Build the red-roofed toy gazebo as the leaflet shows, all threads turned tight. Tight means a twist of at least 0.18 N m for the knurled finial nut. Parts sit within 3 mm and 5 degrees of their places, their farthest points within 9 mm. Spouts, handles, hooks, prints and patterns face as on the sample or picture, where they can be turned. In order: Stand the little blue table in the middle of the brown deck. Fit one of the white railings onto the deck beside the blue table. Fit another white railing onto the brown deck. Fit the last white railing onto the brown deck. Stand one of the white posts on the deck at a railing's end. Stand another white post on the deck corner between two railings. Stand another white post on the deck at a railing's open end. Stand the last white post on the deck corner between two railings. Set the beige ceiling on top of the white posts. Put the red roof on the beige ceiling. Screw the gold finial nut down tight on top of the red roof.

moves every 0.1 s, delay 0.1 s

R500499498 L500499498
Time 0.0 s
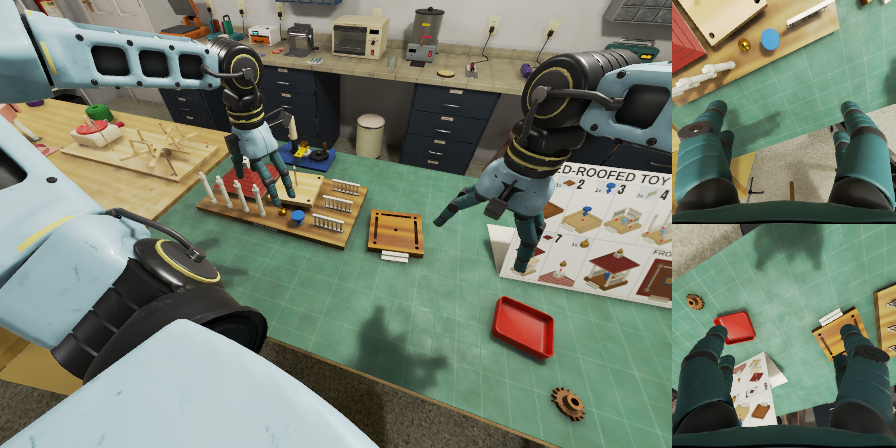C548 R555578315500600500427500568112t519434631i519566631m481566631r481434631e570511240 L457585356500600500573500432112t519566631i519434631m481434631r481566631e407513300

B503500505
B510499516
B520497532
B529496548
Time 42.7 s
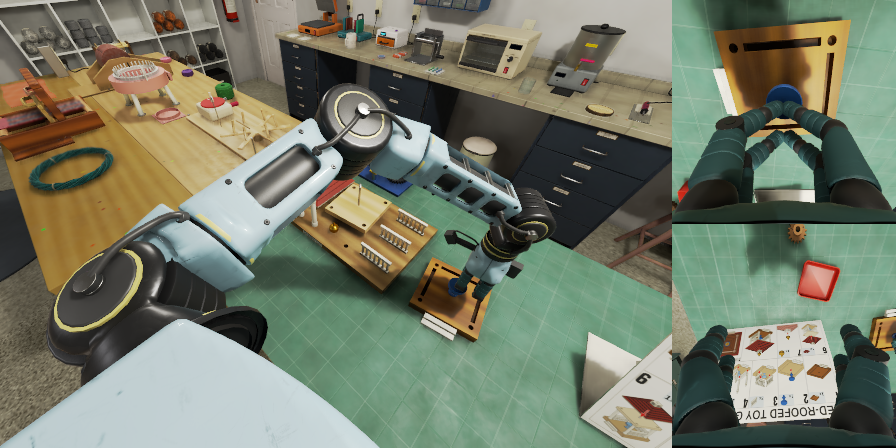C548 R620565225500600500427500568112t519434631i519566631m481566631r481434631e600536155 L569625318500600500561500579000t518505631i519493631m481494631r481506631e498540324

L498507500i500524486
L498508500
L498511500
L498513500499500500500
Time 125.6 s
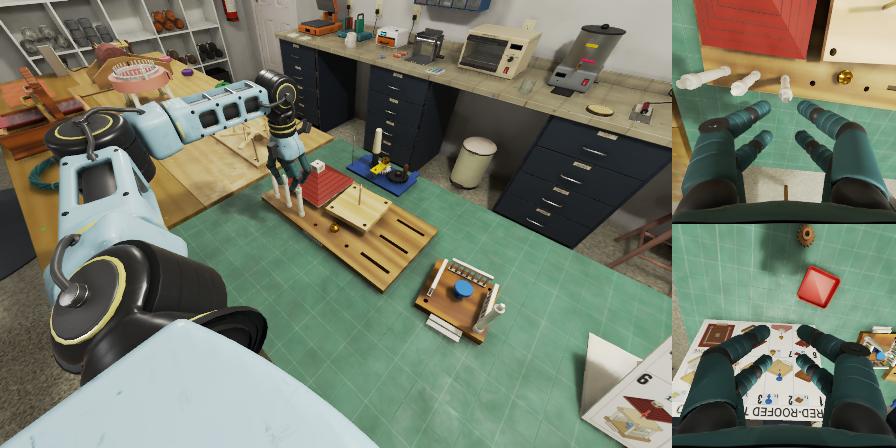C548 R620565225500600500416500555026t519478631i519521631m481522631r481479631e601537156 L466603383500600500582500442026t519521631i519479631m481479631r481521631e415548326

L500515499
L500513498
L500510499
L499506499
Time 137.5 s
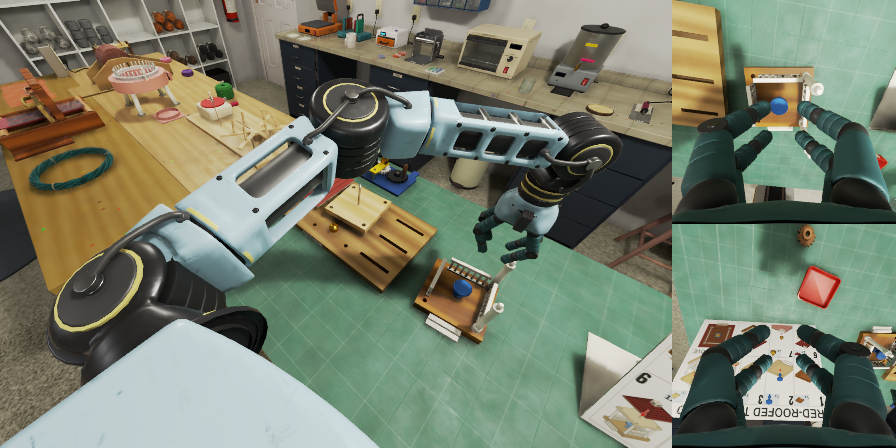C548 R619565225500600500416500555026t519478631i519521631m481522631r481479631e600537156 L573598327500600501582501442025t519521630i519479631m481479631r481521631e498538324

L440500533
L440500533
L440501532
L440501533
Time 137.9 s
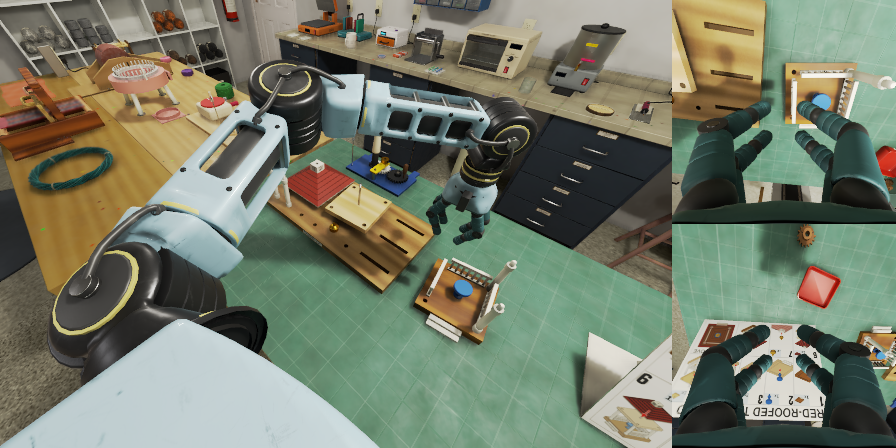C548 R619565225500600500416500555026t519478631i519521631m481522631r481479631e600537155 L553598338500600501582501442025t519521630i519479631m481479631r481521631e479536334

L440501533
L440500533
L440500533e448502502
L440501533
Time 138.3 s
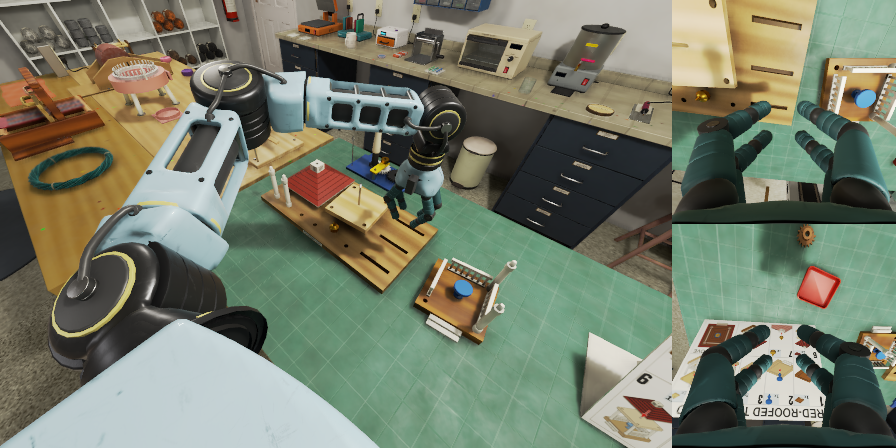C548 R619565225500600500416500555026t519478631i519521631m481522631r481479631e600537155 L533598349500600501582501442025t519521630i519479631m481479631r481521631e459537338

L441501533
L441501532
L441500533500500500500
L441500532
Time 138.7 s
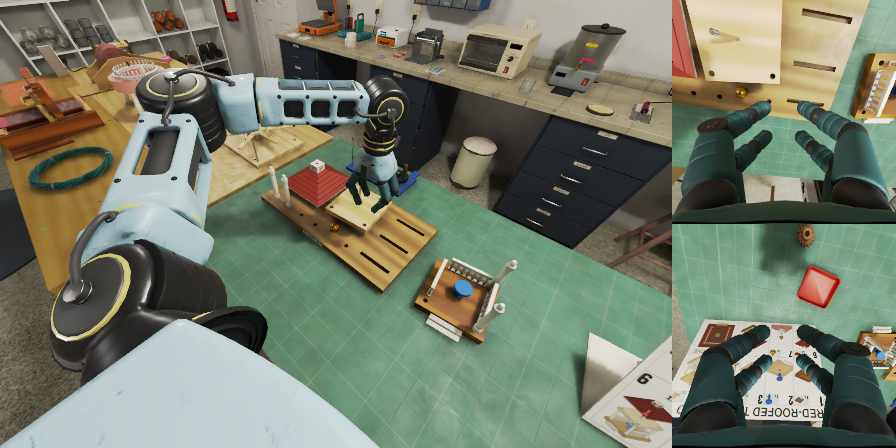C548 R619565225500600500416500555026t519478631i519521631m481522631r481479631e600537155 L513598360500600501582500442025t519521630i519479631m481479631r481521631e442539337

L441500533
L441500532
L441500532500500501500
L441500532
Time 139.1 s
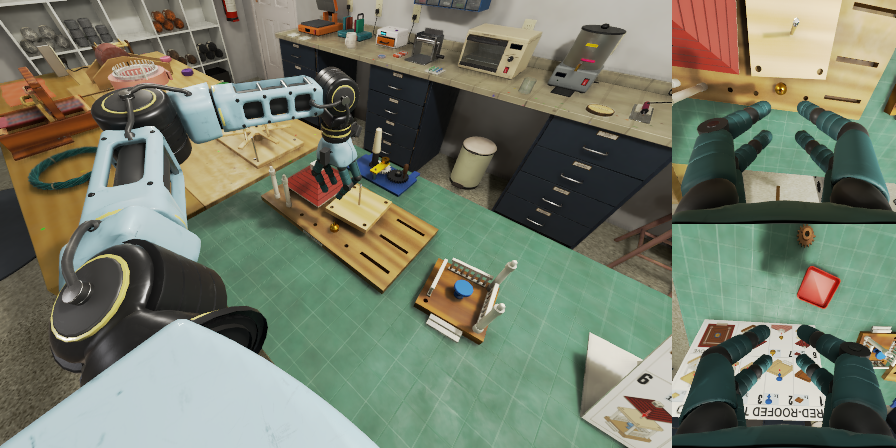C548 R620565225500600500416500555026t519478631i519521631m481522631r481479631e600537155 L493598371501600500582500442025t519521630i519479631m481479631r481521631e428543333

L441500532
L442500533
L443501532
L445501530
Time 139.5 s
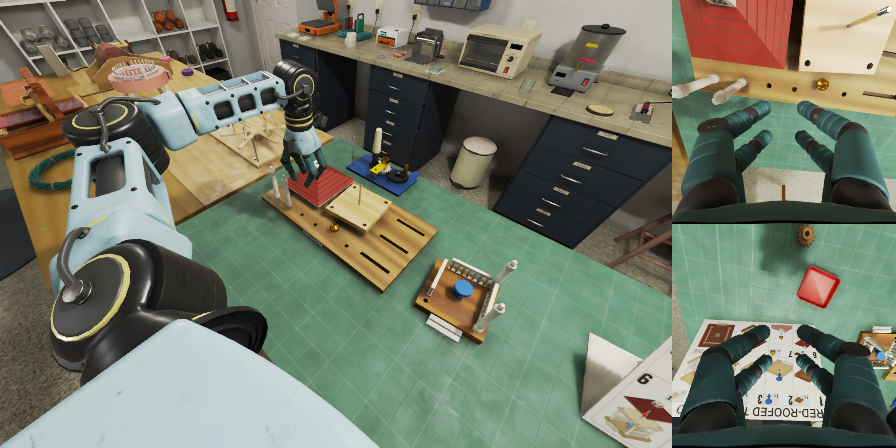C548 R620565225500600500416500555026t519478631i519521631m481522631r481479631e601537156 L474598383501600500582499442025t519521630i519479631m481479631r481521631e420546329

L451501526
L460503522
L473507515
L484511508
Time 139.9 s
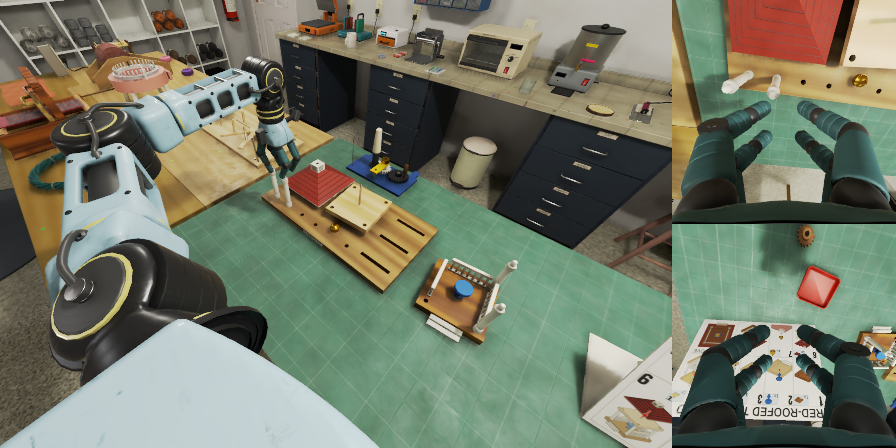C548 R620565225500600500416500555026t519478631i519521631m481522631r481479631e601537156 L458599392500600500582500442025t519521630i519479631m481479631r481521631e417547327

L493510503
hold
hold
hold
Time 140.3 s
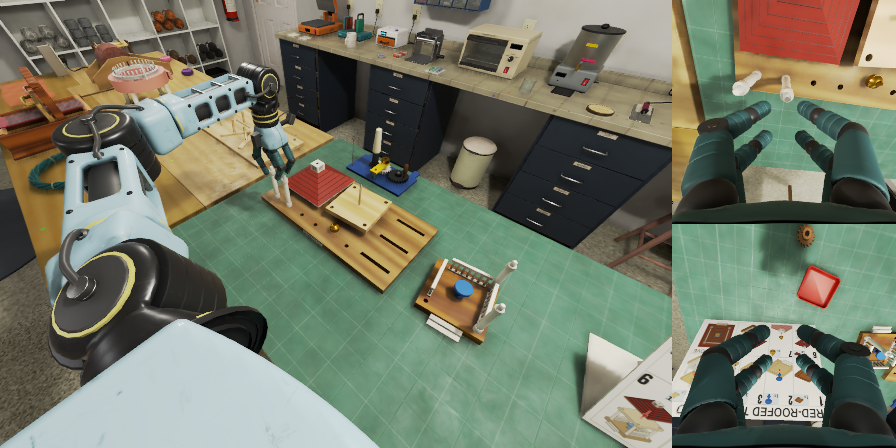C548 R620565225500600500416500555026t519478631i519521631m481522631r481479631e601537156 L455603393500600500582500442025t519521630i519479631m481479631r481521631e416548327

hold
hold
hold
L501499498
L502499498
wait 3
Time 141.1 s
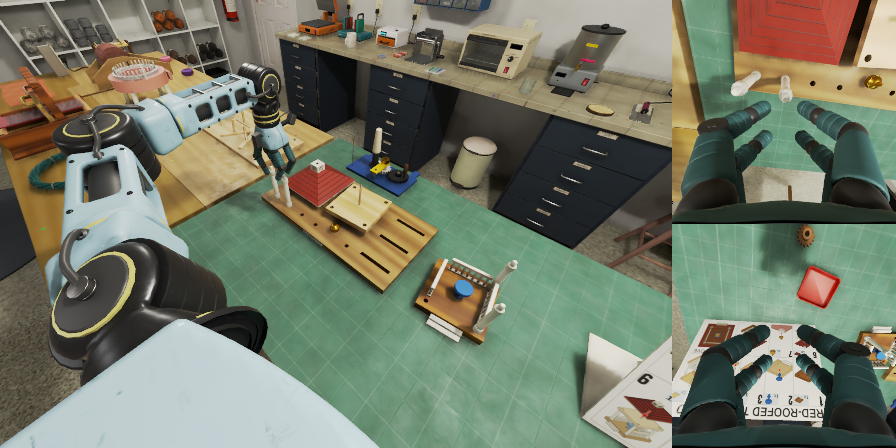C548 R620565225500600500416500555026t519478631i519521631m481522631r481479631e601537156 L455602393500600500582500442025t519521630i519479631m481479631r481521631e417548327

L499506498
L499512498500500499500
L499515498
L500514499
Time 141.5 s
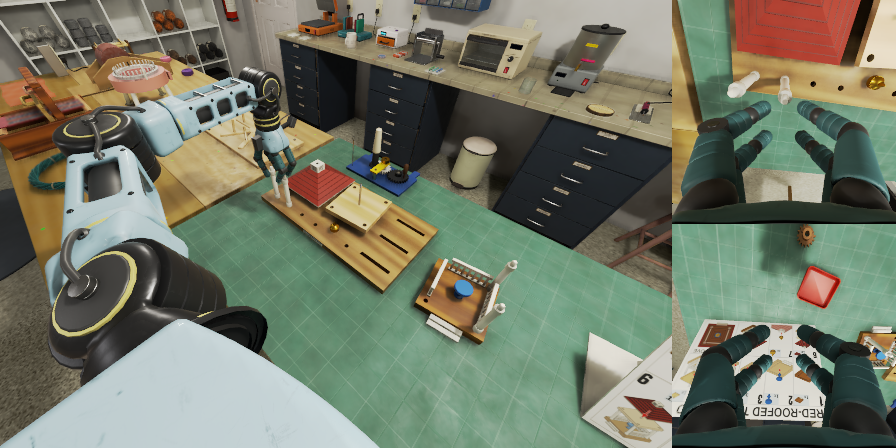C548 R620565225500600500416500555026t519478631i519521631m481522631r481479631e601537156 L455605393500600500582500442025t519521630i519479631m481479631r481521631e416548327

L500512499
L500510499
L500506499
hold
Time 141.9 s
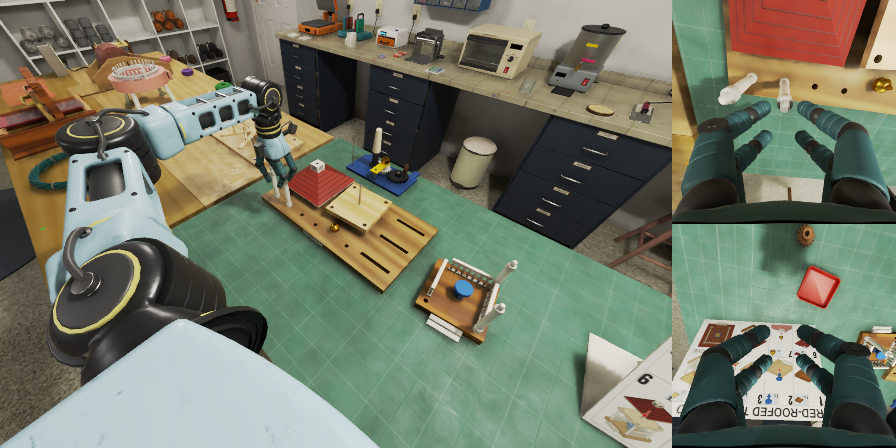C548 R620565225500600500416500555026t519478631i519521631m481522631r481479631e601537155 L455609393500600500582500442025t519521630i519479631m481479631r481521631e416549327

hold
Lt500497500i500504500m500505500r500496500
hold
Lt500497500m500505500r500496500
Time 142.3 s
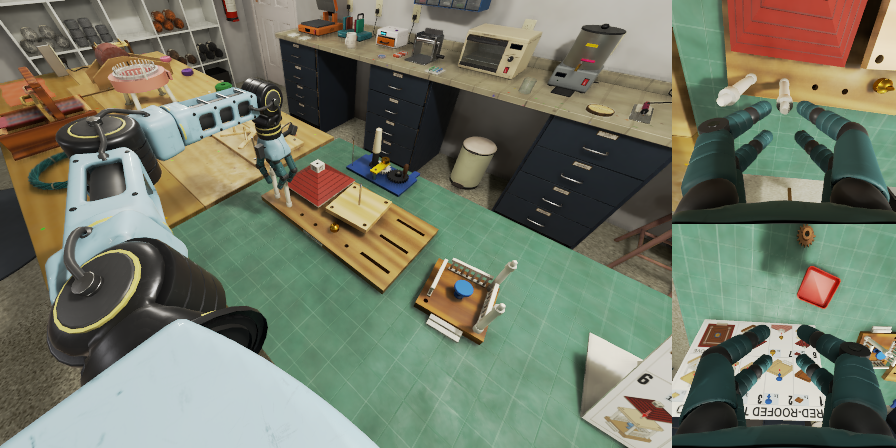C548 R620565225500600500416500555026t519478631i519521631m481522631r481479631e601537156 L455610393501600500582500442023t519520630i519481631m481481631r481519631e416549327

Lt500497500i500504500m500505500r500496500
Lt500497500i500504500m500505500r500496500
Lt500497500m500505500r500496500
Lt500497500i500504500m500505500r500496500
